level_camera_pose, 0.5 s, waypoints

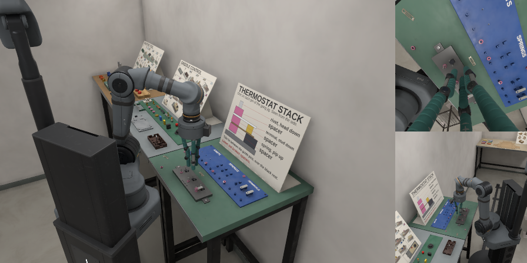R -28 652 929, 0 100 0, 77 0 64, 19. Base. Camera 713, -1 48 88, 100 1 0
R493663482500600500577500564019 B500500500

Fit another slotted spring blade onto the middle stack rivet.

R493664484500600501572499570019
